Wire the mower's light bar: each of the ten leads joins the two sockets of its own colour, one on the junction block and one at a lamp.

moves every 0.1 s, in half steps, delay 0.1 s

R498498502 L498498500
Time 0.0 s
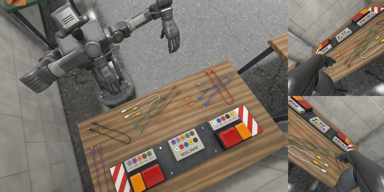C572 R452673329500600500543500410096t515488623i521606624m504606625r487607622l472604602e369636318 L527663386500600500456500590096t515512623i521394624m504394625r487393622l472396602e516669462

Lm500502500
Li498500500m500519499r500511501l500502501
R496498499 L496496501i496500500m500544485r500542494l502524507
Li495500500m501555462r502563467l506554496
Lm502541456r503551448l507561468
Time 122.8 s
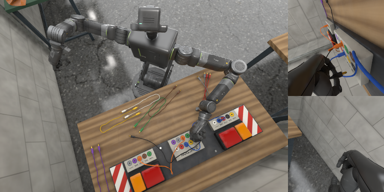C572 R362687365500600500428500430015t517526606i517568608m506543574r490540567l478539560e376679450 L576715248530536412595500532001t518466606i518443608m507455562r490456555l477458551e635688356

hold
hold
hold
L502508500501500504500
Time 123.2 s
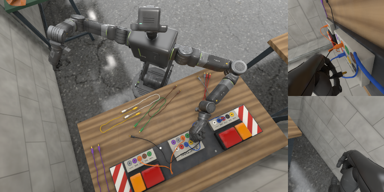C572 R362687365500600500428500430015t517526606i517568608m506543574r490540567l478539560e376679450 L575715248530536412595500532001t518466606i518443608m507455562r490456555l477458551e635688355

L502516500503500506500
L502522500503500506500
L500520500503500506500
L500514500
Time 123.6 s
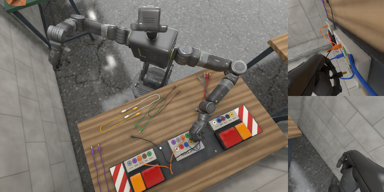C572 R362687365500600500428500430015t517526606i517568608m506543574r490540567l478539560e376679450 L575718248529538412595502532001t518466606i518443608m507455562r490456555l477458551e635688356

L500508500502500502500
hold
L500500500
hold
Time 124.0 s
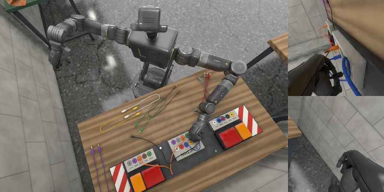C572 R362687365500600500428500430015t517526606i517568608m506543574r490540567l478539560e376679450 L575721248528540413595504532001t518466606i518443608m507455562r490456555l477458551e635688355

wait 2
L498504500
L498508500
L498510500
L500510500
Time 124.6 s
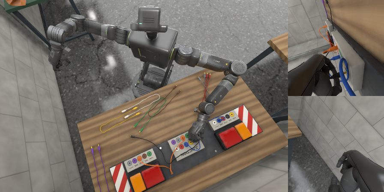C572 R362687365500600500428500430015t517526606i517568608m506543574r490540567l478539560e376679450 L575722248528540413595504532001t518466606i518443608m507455562r490456555l477458551e634688355

L500506500
Lt503486493i503515490m500500501
Lt503483491i504517488
Lt504480488i505520485
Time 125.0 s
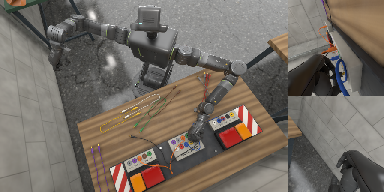C572 R362687365500600500428500430015t517526606i517568608m506543574r490540567l478539560e376679450 L575723248528540413595504532001t517466606i519444608m507455562r490456555l477458551e634688355

Lt504478486i505522483
L502506500499500504500t505474483i506524480
L502512498499500510500t505473481i506525479
L502518498498500514500
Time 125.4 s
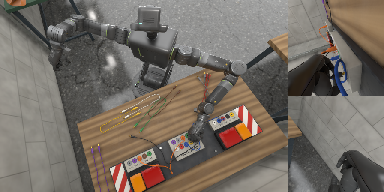C572 R362687365500600500428500430015t517526606i517568608m506543574r490540567l478539560e376679450 L575724248527540413594507532001t517465606i519444607m507455563r490456555l477458551e634689355

L502518498498500514500
L504522501498500514500i506525480
L504526499498500516500
L504526499500500512500
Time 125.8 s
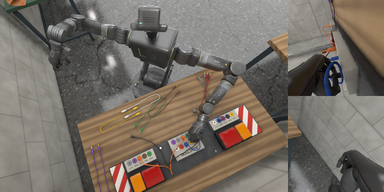C572 R362687366500600500428500430015t517526606i517568608m506543574r490540567l478539560e376679450 L575725248523540411593516532000t515465605i519444607m507455563r490456555l477458551e635690356

L502520498e500500500
L502520498504500503500e500494498
L502520498506502501500e500494498
L502518498508502501500e500496498
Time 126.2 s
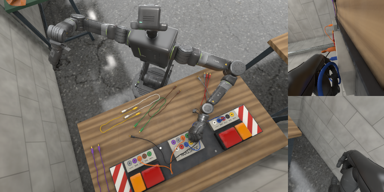C572 R362687366500600500428500430015t517526606i517568608m506543574r490540567l478539560e376678450 L575726248521541411593521531000t513464605i519443607m507455563r490456555l477458551e635691356

L500518498508502501500e500494498
L500514498506500497500t508474481i506526480
L500506498504498486500
L500498500501498478500
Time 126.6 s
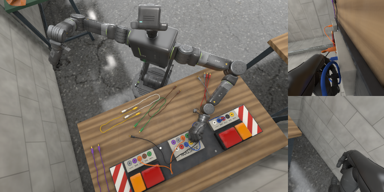C572 R362687366500600500428500430015t517526606i517568608m506543574r490540567l478539560e376678450 L575726248522544413593517532000t513464605i519443607m507455563r490456555l477458551e634688355

L498490500499500476500
L498488500499500480500
hold
L500496500498500500500
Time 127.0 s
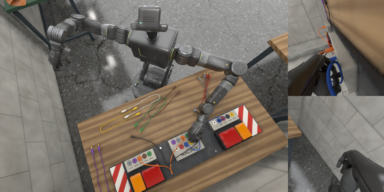C572 R362687365500600500428500430015t517526606i517568608m506543574r490540567l478539560e376678450 L575725248527541413595505532001t516465606i519443607m507455563r490456555l477458551e634687355

L500504500497500508500
L500506500499500508500
L500506500
Lt506474482i506526481
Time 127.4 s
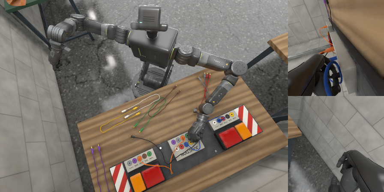C572 R362687365500600500428500430015t517526606i517568608m506543574r490540567l478539560e376678450 L575725248526540412594509532000t515464606i519443607m507455563r490456555l477458551e634687355

hold
Lt506473480i506527479
Lt505479486i505522485
Lt502492496i502509496
Lt500501500i500501500
Lt500501500i500499500
Lt500502499i499499499
Lt500502499i499499499
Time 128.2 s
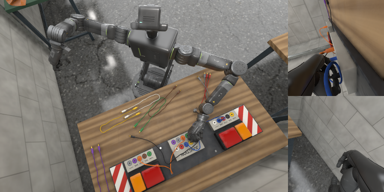C572 R362687365500600500428500430015t517526606i517568608m506543574r490540567l478539560e376678450 L575726248526541412594509532003t515466606i519441608m507455563r490456555l477458551e634687355

Lt501506500i499494500m500501502r500501501l500501501
Lt502510501i499490500m500501505r501503503l500501503
L500500500t502508501m500500506r500501505l501501504
Lt501502501i499496500m500500506r500503505l501502506
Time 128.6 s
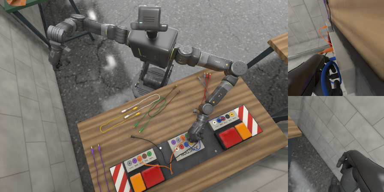C572 R362687365500600500428500430015t517526606i517568608m506543574r490540567l478539560e376678450 L575726248526541412594509532014t516474606i517434608m507456566r490459557l477459553e634687355

L500498500t501499500m500500506r500501506l501501503
L499488504i500501500m500501505r500501505
L499476508l501500502
L496462518r500500502l500500502
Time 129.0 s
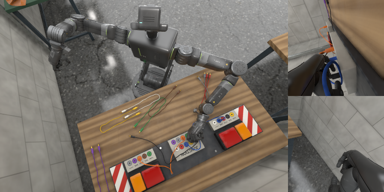C572 R362687365500600500428500430015t517526606i517568608m506543574r490540567l478539560e376678450 L575724248526541412594509532015t517475606i517432608m507456574r490460565l478460557e635687355

L492454529
L485452550r500500501l500500501
L480452562500498500500
L472446543508494503500l501501501
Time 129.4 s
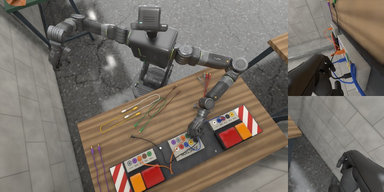C572 R362687365500600500428500430015t517526606i517568608m506543574r490540567l478539560e376678450 L572715258526541413594509532015t517475606i517432608m507456574r490460566l478460559e636686362

L466442514517488506500
L454452496527484510500
L446462493531480510500
L440470494533480512500
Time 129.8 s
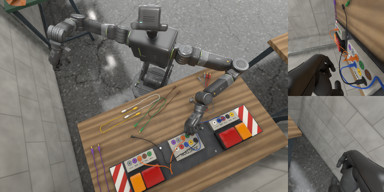C572 R362687365500600500428500430015t517526606i517568608m506543574r490540567l478539560e376678450 L565706259531554421591508541015t517475606i517432608m507456574r490460566l479461559e635685356

L436474496530480514500
L434478495530478516500
L434482495530478516500
L432484493528478518500
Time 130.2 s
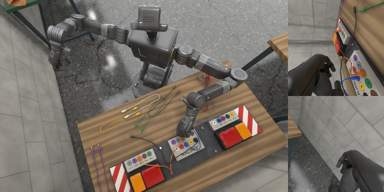C572 R362687365500600500428500430015t517526606i517568608m506543574r490540567l478539560e376678450 L550702259534575443581506558015t517475606i517432608m507456574r490460566l479461559e623680333

L430488493528478520500e438474431
L430490495525478522500e437474439
L430492495525480522500e440476448
L430498495525480522500
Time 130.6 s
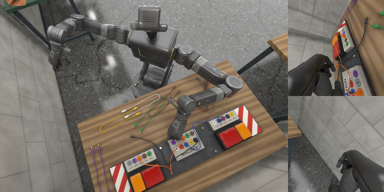C572 R362687365501600500428500430015t517526606i517568608m506543574r490540567l478539560e376679450 L535701258530589464570505571015t517475606i517432608m507456574r490460566l479461559e610675320

L428498495523478523500
L428502495523478525500
L430504495521478525500
L430508497521478527500
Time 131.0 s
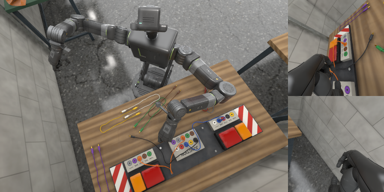C572 R362687365500600500428500430015t517526606i517568608m506543574r490540567l478539560e376678450 L520702257518597484558503582015t517475606i517432608m507456574r490460566l479461559e598673311

L430510497518478529500
L430514497518480529500
L430516497516480528500
L430520497514478530500e460510483
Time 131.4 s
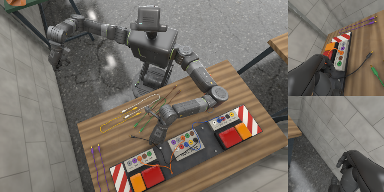C572 R362687365500600500428500430015t517526606i517568608m506543574r490540567l478539560e376678450 L506704257502600497546502589015t517475606i517432608m507456574r490460566l479461559e590675307

L430524497514478530500
L432530497512478530500
L430538499512478532500
L430548499510478532500
